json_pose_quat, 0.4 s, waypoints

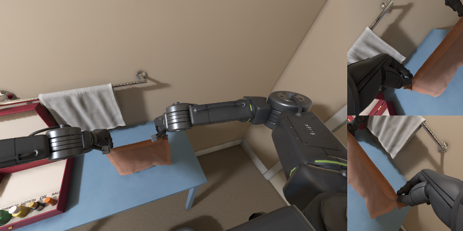R 469 -74 261, 0 0 -100, 96 27 0, 0, tips 13 29 106, 22 39 105, 3 40 105, -8 36 47, -18 35 43. L 468 131 261, 0 0 -100, -97 25 0, 0, tips 12 -34 105, 22 -44 106, 3 -44 105, -9 -36 47, -18 -35 42. Base. Camera 132 -23 718, 67 -20 -72, -28 -96 0
{"right": {"position": [0.469, -0.074, 0.261], "rotation": [0.002, -0.606, -0.795, -0.001], "gripper": 0.000, "thumb": [0.013, 0.029, 0.106], "index": [0.022, 0.039, 0.105], "middle": [0.003, 0.040, 0.105], "ring": [-0.008, 0.036, 0.047], "little": [-0.018, 0.035, 0.043]}, "left": {"position": [0.468, 0.131, 0.261], "rotation": [0.000, -0.612, 0.791, 0.000], "gripper": 0.000, "thumb": [0.012, -0.034, 0.105], "index": [0.022, -0.044, 0.106], "middle": [0.003, -0.044, 0.105], "ring": [-0.009, -0.036, 0.047], "little": [-0.018, -0.035, 0.042]}, "base": [0.000, 0.000, 0.000]}

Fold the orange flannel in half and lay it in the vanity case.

{"right": {"position": [0.456, 0.027, 0.304], "rotation": [0.002, -0.602, -0.798, 0.000], "thumb": [0.016, 0.056, 0.095], "index": [0.016, 0.029, 0.100], "middle": [0.004, 0.031, 0.100]}, "left": {"position": [0.455, 0.235, 0.304], "rotation": [0.000, -0.612, 0.791, 0.003], "thumb": [0.015, -0.059, 0.094], "index": [0.017, -0.031, 0.100], "middle": [0.004, -0.034, 0.100], "ring": [-0.009, -0.036, 0.046]}}
